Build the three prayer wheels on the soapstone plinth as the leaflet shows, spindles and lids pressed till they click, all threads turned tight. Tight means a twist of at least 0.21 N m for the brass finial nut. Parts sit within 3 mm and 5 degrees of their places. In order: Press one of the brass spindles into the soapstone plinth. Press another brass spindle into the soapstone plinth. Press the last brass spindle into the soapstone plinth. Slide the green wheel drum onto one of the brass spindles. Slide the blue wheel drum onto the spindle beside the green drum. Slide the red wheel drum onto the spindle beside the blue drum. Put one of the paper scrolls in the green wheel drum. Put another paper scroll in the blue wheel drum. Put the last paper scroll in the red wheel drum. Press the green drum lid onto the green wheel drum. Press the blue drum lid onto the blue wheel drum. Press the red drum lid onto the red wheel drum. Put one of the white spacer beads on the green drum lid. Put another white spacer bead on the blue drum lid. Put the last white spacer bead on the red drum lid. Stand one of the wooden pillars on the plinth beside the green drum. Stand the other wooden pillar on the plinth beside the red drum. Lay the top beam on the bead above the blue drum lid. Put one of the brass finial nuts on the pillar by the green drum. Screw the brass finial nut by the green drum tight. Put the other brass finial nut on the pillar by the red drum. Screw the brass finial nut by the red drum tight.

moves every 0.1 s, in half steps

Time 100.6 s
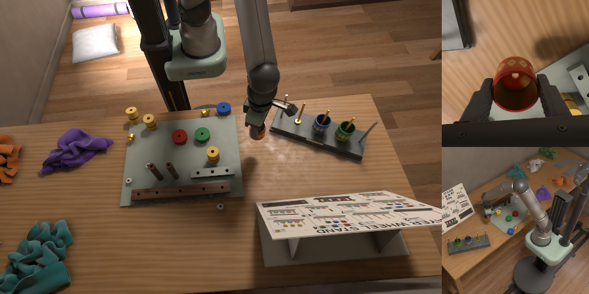C562 R521675361500600499459499409051e499556426

R579452544
R581452542
R581452544
R583456544
R583462544
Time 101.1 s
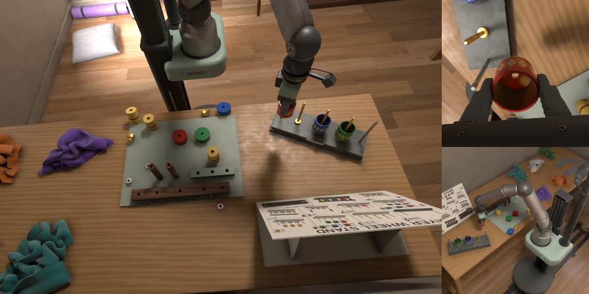C562 R543662372500600499458499409051e502553436

R581474544
R573488541
R547508525
R519520510
R504516502
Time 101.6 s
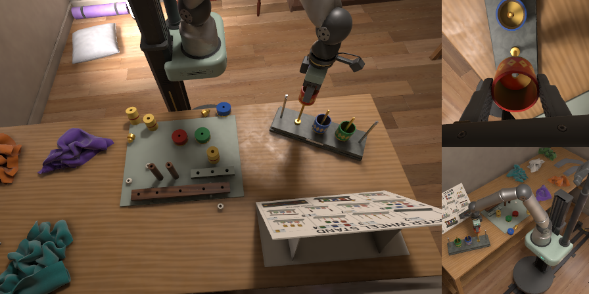C562 R559660380500600499459499409051e508555439

hold
hold
R496510498500500498500
R496520498500500496500
R496524500
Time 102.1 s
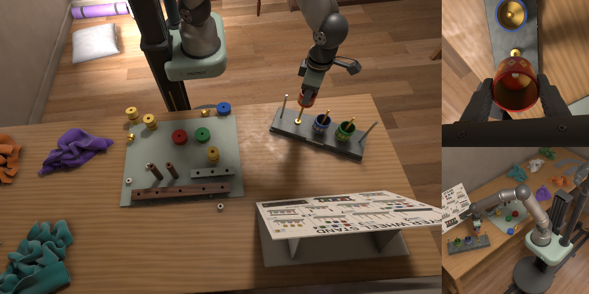C562 R558663380501600499459500409051e508555438

R500524500
R500530500
R502536500
R502548500
R500560500
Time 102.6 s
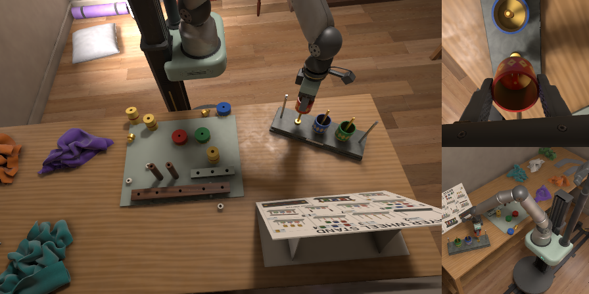C562 R558673380501600499459500409051e512558435

R500566498
R500562498
R502554500
R502544500
R502532500
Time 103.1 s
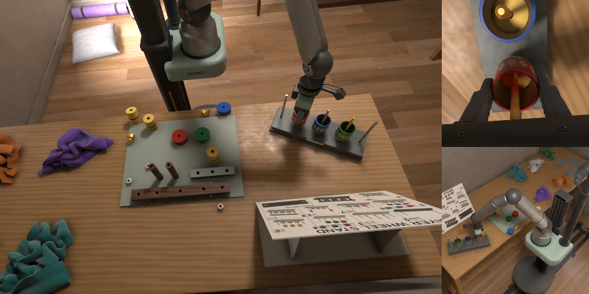C562 R558689380501600499459500409051e518565429

R502520500
R502508500
R500506500500500498500
hold
hold
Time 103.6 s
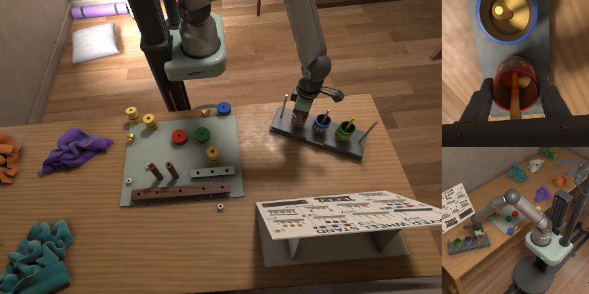C562 R558691380502600499459500409051e519565428

R500500500
hold
hold
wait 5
R500500500500500500512
hold
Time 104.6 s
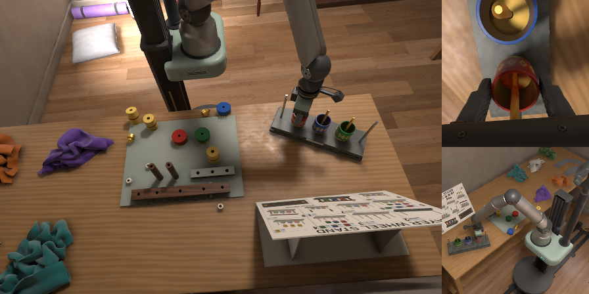C562 R558691380502600499459500409063e519565428

hold
R500494500
R502484500
R500460498
R496430496
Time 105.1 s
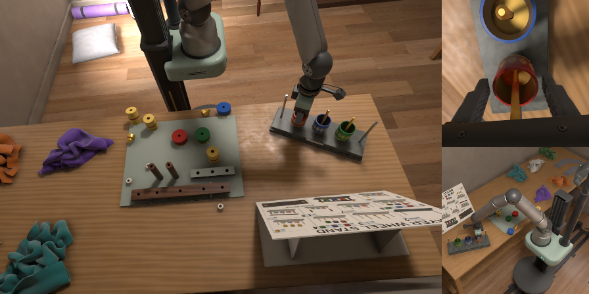C562 R558686380502600499459500409063e517563430

R481414492
R464412486
R445424477
R426440469500500502493
R414458463
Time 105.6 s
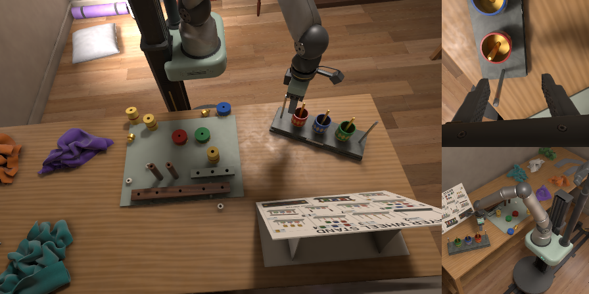C562 R546665375502600499459500409055e503554436

R410472461
R405484459
R405494459
R405500457500500502500
R403502458
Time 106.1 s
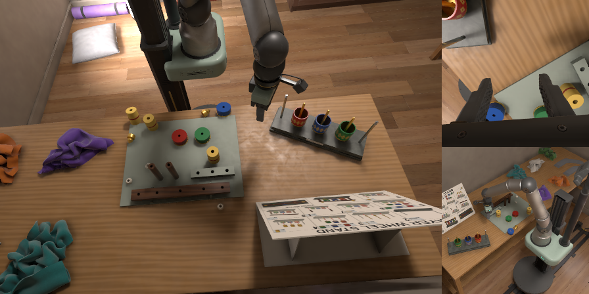C562 R520661365501600499459500409056e493551434

R403506460
R405512459
R408522461
R410532461500500502500
R418546464
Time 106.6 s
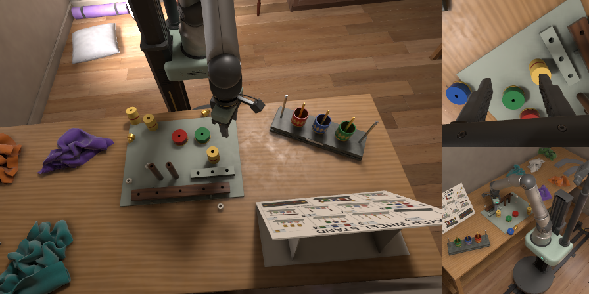C562 R494666354501600500459500409056e488553427

R428564467
R445576477
R466584485
R485572493
R494550497
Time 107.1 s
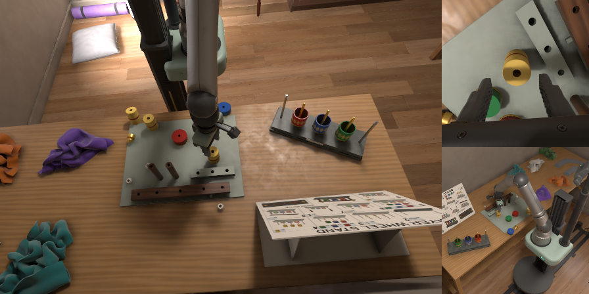C562 R481686349500600500459500409056e487561411

R498524500
R500508500
hold
hold
R502508500
R502516500
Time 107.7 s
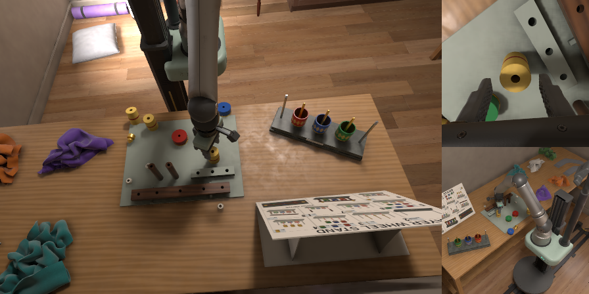C562 R481689349500600500459500409056e487563409

R500520500
R500520500
R500520500
R500516500
R500508500
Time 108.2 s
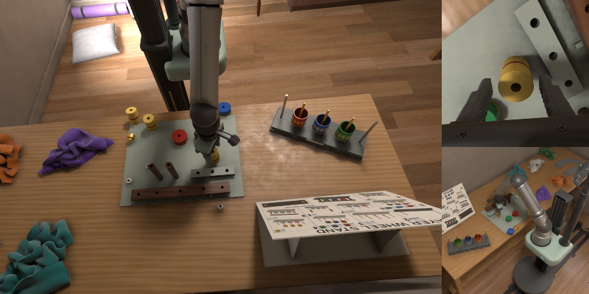C562 R481695349500600500459500409056e488565406

hold
hold
R500500500500500500478
hold
hold
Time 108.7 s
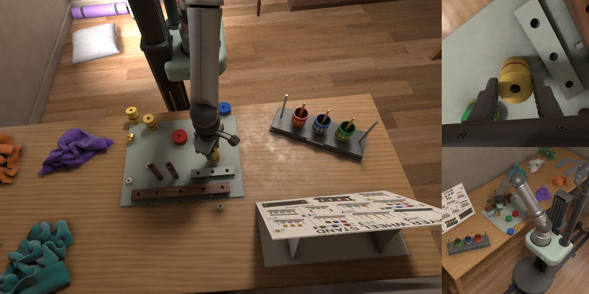C562 R481695349500600500459500409040e488565405

hold
R500500500500500500493
R500500500500500500504
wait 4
R500486500
R504470500
R524450504
R549436507
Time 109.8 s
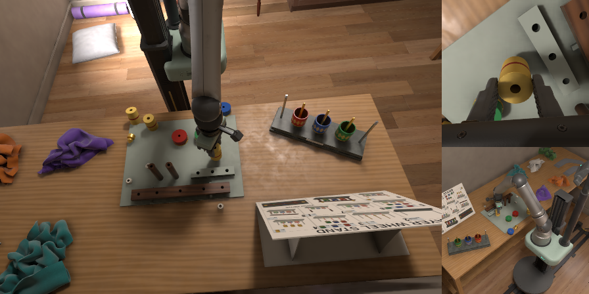C562 R485687349501600499459500409040e488562410

R567436511
R582442514
R590450515
R594454514
R594458514
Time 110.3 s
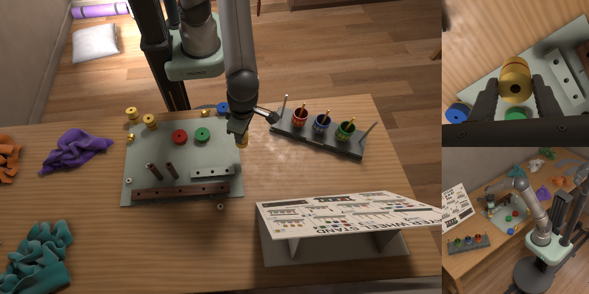C562 R509672352500600499459500409040e495557422

R596462516
R598464516
R598464514
R598466514
R598468516
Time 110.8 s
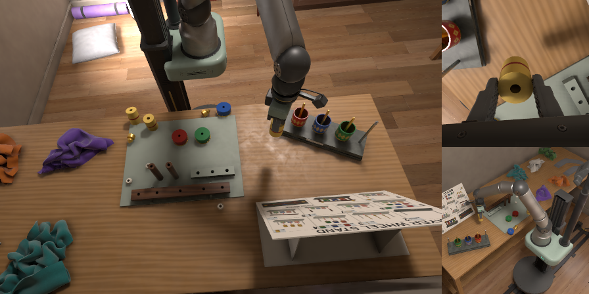C562 R536662356500600500459500409040e503557427

R598468516
R598468516
R598470516
R598470516
R600472516
